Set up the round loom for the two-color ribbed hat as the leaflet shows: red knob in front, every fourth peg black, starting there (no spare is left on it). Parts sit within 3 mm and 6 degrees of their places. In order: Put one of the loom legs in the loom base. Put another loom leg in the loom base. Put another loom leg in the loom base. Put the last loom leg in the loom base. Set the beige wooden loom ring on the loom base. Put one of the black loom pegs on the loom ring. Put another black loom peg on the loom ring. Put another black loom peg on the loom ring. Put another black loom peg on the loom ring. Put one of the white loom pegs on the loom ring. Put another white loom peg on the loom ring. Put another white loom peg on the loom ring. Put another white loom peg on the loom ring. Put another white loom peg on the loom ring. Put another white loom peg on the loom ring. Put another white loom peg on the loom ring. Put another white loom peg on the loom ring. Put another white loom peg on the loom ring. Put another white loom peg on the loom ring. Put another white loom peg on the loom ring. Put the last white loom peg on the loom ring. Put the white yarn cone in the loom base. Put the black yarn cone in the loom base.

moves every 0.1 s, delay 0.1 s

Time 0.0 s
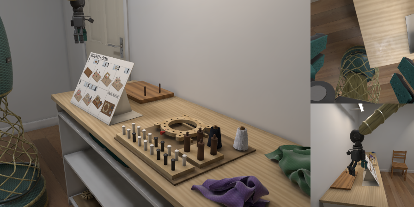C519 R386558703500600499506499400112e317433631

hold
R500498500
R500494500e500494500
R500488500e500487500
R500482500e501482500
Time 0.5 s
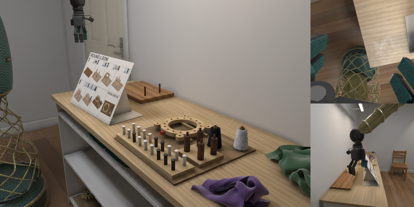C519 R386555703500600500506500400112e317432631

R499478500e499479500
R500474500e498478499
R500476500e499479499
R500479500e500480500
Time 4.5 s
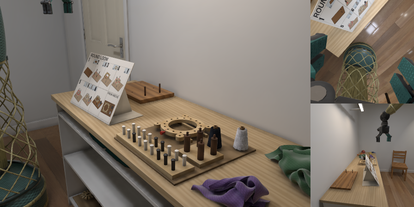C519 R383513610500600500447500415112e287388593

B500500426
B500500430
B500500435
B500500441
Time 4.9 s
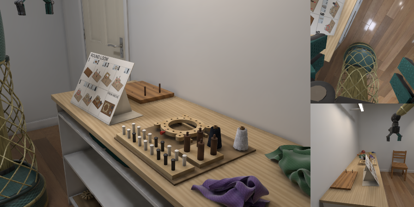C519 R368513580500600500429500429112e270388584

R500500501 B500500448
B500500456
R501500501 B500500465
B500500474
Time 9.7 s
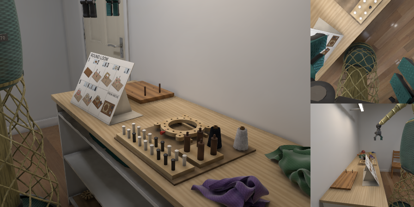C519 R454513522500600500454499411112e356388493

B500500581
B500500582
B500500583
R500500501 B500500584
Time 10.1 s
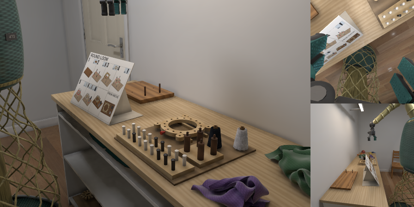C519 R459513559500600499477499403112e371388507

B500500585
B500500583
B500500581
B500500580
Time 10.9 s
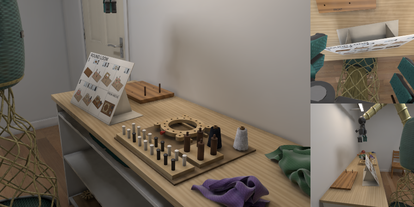C519 R442513631500600499526499403112e388388544

B500500564
R500500499 B500500559
B500501553
B500501548
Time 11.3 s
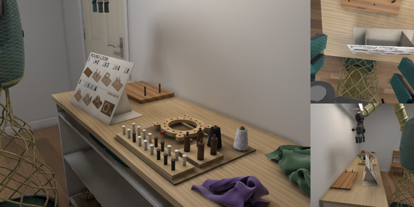C519 R426513655500600499544499410112e390388560

R500499499 B500501543
B500501537
B500501531
B500501524
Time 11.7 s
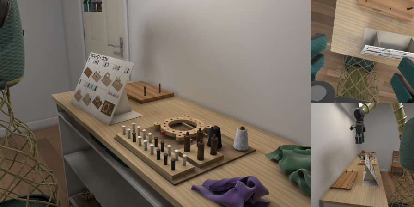C519 R413513669500600499555499416112e389388571

R501500499 B500501517
B500501510
B500501504
hold
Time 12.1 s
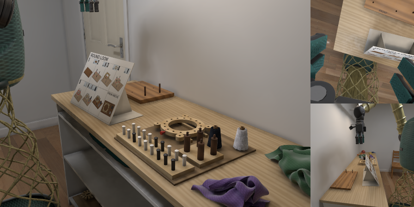C519 R408513673500600499558499419112e388388575

hold
R503491495 B500500500
R508484488500501500460
R517493475501502500460
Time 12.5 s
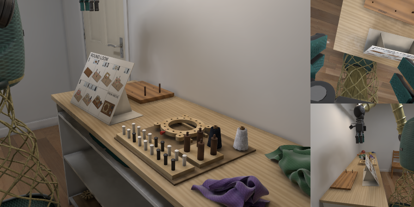C519 R409511672500600499558499419112e388388574

R526508463500503500460
R530516459500504500460
R531518459500504500469
R530518459500504500500e518499477
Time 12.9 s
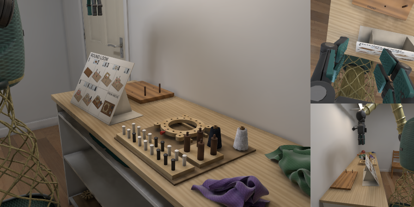C519 R420514656500600500554500416046e392385564

R529517458499503500500e518500478
R530517458499503500500e515500480
R530517459499504499500e514500481
R530518459500504499500e514501481
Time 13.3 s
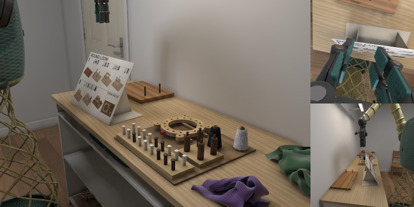C519 R433522637500600500550500413038e400385554

R529518459500504500500e514502482
R529517458499504500500e514503482
R530517459499503499500e515503482
R530518458499503499500
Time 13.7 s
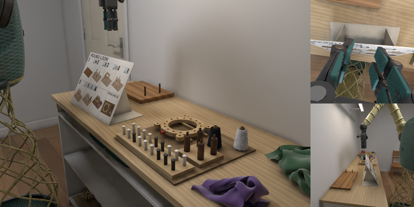C519 R446530619499600500544501410038e407386545

R530517459499504499500
R529517459499504499500
R529517459500503499500
R530517459500504500500e518508480
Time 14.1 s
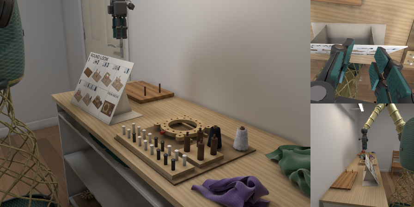C519 R459538600500600500540500408038e414388537

R531517458499504500500e519509481
R530518458499504499500e518510482
R530517460499503499500
R530517460499503499500
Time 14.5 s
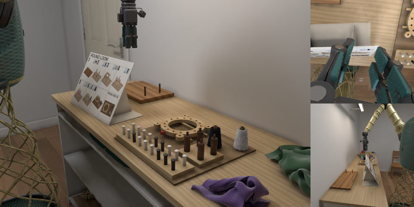C519 R472546582499600501534501406038e423392526

R530517459499504499500
R530517458499504499500
R531517458500504499500e517515477
R531517459500504499500e518516476
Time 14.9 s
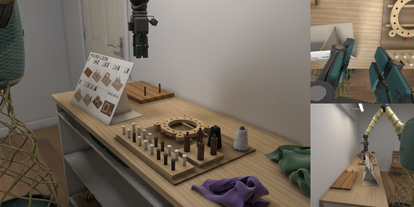C519 R485553563500600500529500404038e431398518

R530517459499503499500e517516478
R530517459499503499500e516517479
R531517459499504500500
R530517459499504500500
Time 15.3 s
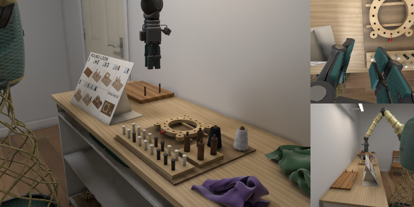C519 R498561545500600500524500403038e438406506

R530517459500504499500
R530517458500504499500
R530517459499504499500e514522476
R530517459499503499500e514523476
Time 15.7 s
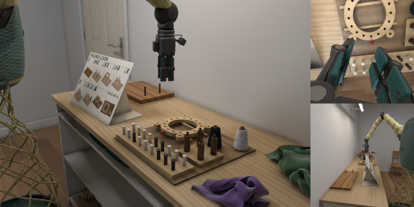C519 R511569526499600501518501402038e445415495

R530517459499503499500e513523477
R530517459500504499500e512525478
R530517459500504499500e511526479
R529519460499504499500e512528480
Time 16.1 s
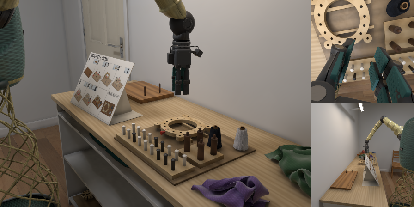C519 R524577508500600501513501401038e451426483

R528522462499503499500e513530482
R525528465500503500500
R521532471500503500500
R513530482
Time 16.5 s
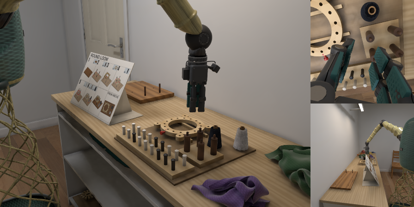C519 R536588491499600501508501400038e456440474

R506523493
R501510500
R498500502
R497496504
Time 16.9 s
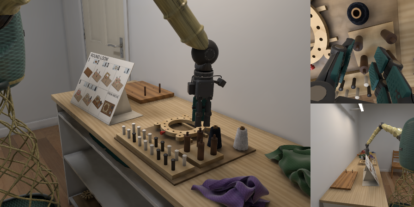C519 R539597487499600501507501400038e460448473

R497497504499500499500
R497497504
R497499505
R499507508
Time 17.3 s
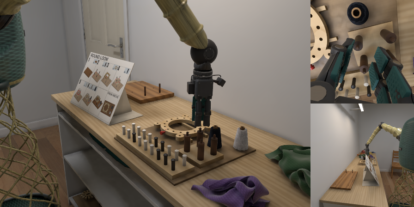C519 R539597487500600500507500400038e460445475

R501516510
R501525507
R500530502e513534492
R500529498e511532491
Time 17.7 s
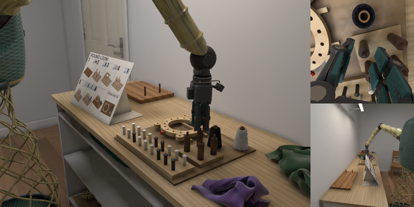C519 R539604491500600499507499400038e463450478

R501524497e508526493
R501516497e504517494
Re501508496
hold
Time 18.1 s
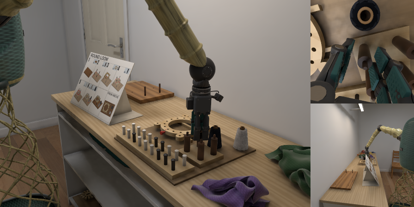C519 R539612490500600499507499400038e467459476

hold
hold
R498498502500500499471
hold
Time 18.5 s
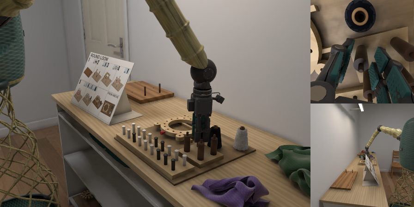C519 R540613489500600500507500400038e467459476

hold
hold
hold
hold
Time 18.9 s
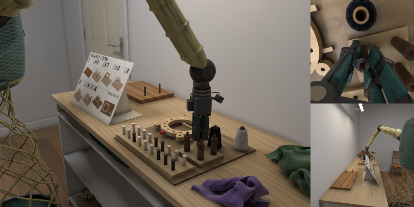C519 R539613489500600500507500400018e467458477

R499495502
R499490501
R499483504
R498478507500502501500
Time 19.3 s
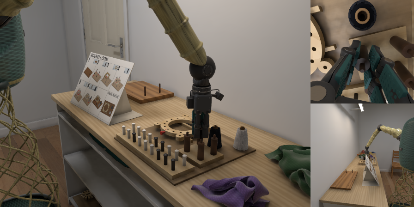C519 R539610490501600500507500400018e466456477

R495478519500504501500
R490485537499508500500e503487522
R488491550499510500500e506486535
R487495553500511501500e507489540
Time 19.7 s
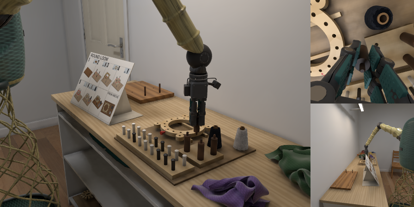C519 R537602501501600499498499400018e465448483

R486496554500511500500e506492538
R485495554500511500500e505493537
R486495553501511500500
R488497550501511500500
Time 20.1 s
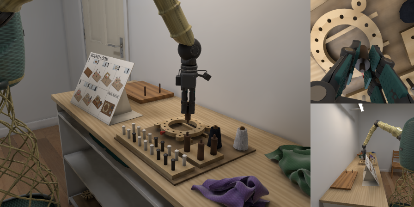C519 R530600525500600499481499402018e467442503

R490498550501511501500
R489499549501511501500
R487496552500511500500
R486494554500511500500
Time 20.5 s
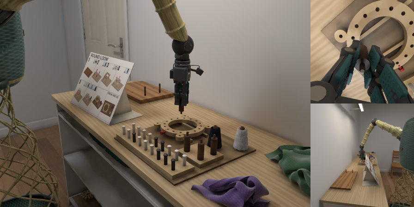C519 R526599547500600500465500406018e468439522

R485494554500511500500e493495542
R486495553500511500500e492496541
R488496551500511500500e490497543
R488496552501511500500
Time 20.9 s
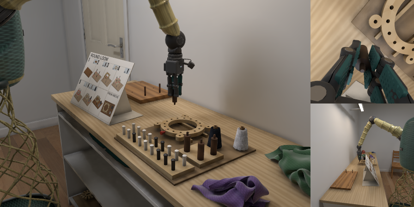C519 R520597571500600499450499414018e465436543

R487495553501511500500
R486495553500511500500
R486495553500511500500
R487496553500511500500
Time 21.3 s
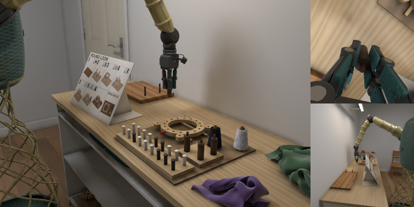C519 R515595594500600499435499424018e459436562

R487496553500511500500e484503537
R487496552501511500500e483503535
R487496552501511500500e482505536
R487496553500511500500e480506537
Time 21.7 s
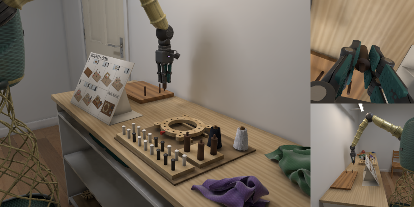C519 R509594617500600500423499436018e452437580

R487496552500510500500e480507536
R487496552500511500500e479508534
R488496552501511500500
R487496553501511500500
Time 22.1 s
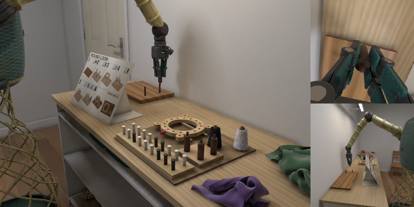C519 R504592641499600499414499450018e443440597

R487496553500511500500
R487496553500511499500
R487498552501511499500
R487502550501511500500e484520525
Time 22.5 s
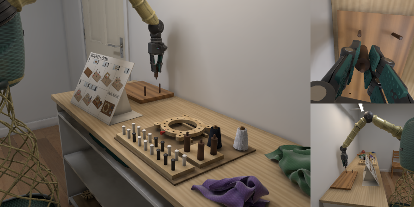C519 R499591664500600499406499465018e433446611

R490508540500508500500e496521515
R495514525500505500500e503518507
R498513512e504512503
R499507503501501500500
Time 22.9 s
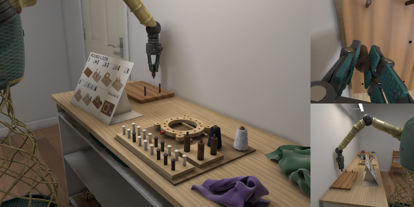C519 R495595679499600499403499475018e430455619

hold
hold
hold
R500509502
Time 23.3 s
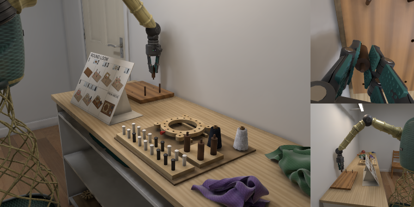C519 R495596679499600500403499476018e430457620

R499518505
R498526506
R499527507
R499522504
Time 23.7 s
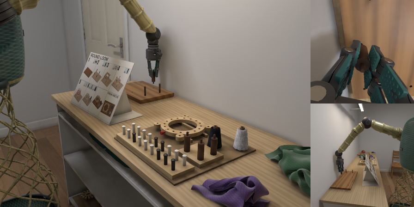C519 R495604681499600499403499476018e431462622

R500514501
R500509500
R500508500
R500508500
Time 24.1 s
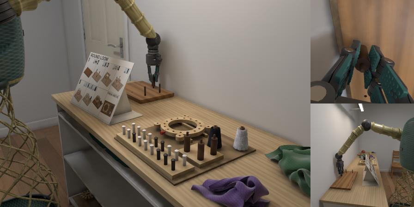C519 R495610682499600499403499476018e433469623

R500508500
R500504500
hold
hold
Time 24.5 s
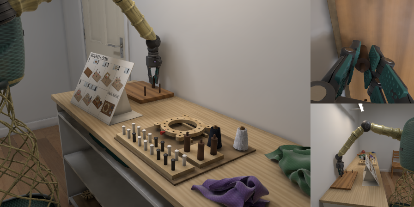C519 R495613682499600500403499476018e433471624

R500500500500500500510
hold
hold
hold
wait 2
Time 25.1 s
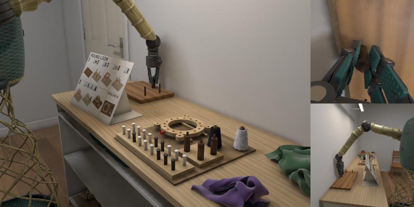C519 R495613682499600500403499476024e433471624

hold
hold
R500495500
R500486500
R499479500
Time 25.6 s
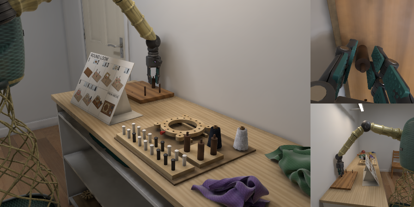C519 R495613682499600500403499476028e433471623

R499476500
R500475498
R501472495500499500500
R502476482500496500510
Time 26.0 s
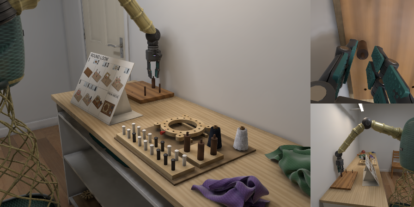C519 R495603682500600500403500476028e431463622

R505485464500493500500e511472477
R508494451500491500500
R510498448500489500500
R509500448499489501500
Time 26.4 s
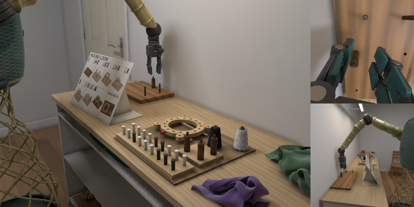C519 R497596668500600500406500467038e434451613

R507500449499490501500
R508499448500490500500
R508499447500489500500
R509500448499489500500e520487464
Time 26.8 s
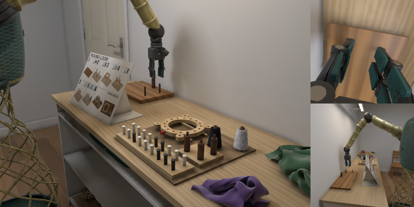C519 R501595645500600500412500452038e442443600

R509500448499490500500e520489463
R508500448500490500500e518490464
R508499448500490500500e516490464
R509500447499490500500e516492463
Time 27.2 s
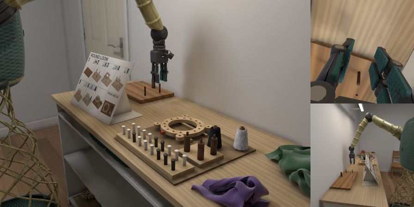C519 R504595622500600500421500438038e450437583

R509500447499490500500
R508500449499490500500
R508500448499489501500
R508499449500489500500
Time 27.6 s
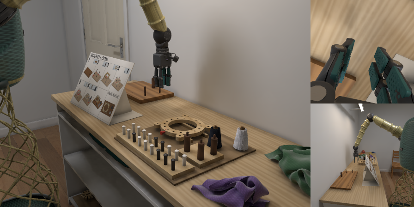C519 R508596599500600500432500427038e457434566

R509499448500490500500
R508500448499490500500
R508500448499490500500
R508500449500490500500e508500453
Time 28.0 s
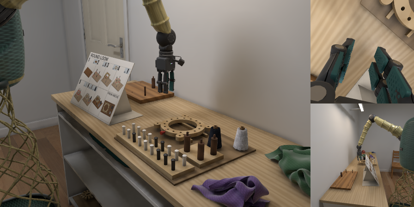C519 R511595576500600500445500417038e461432548

R508500448500490500500e506501451
R508500447500489500500e504501454
R508500448499489500500e503502455
R509499449499490500500
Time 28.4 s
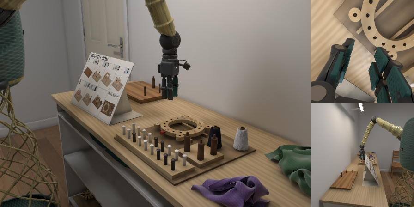C519 R515596553500600501459500409038e464432527

R508499448499490500500
R508499448500490500500
R508500449500490500500
R508500449499490500500
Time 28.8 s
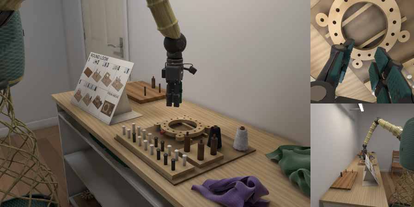C519 R519595530500600500474500403038e463434505

R509500448499490499500e493508455
R508500449499489499500
R507500448500489500500
R508499449500490500500
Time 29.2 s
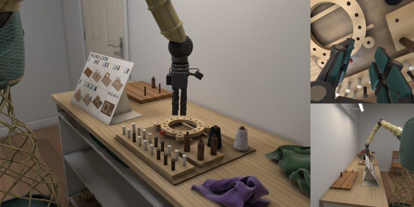C519 R522596507500600500490500400038e460438485

R508500451499490500500
R507503459499492500500e492514469
R504508473499495500500e496514479
R502508487499497499500
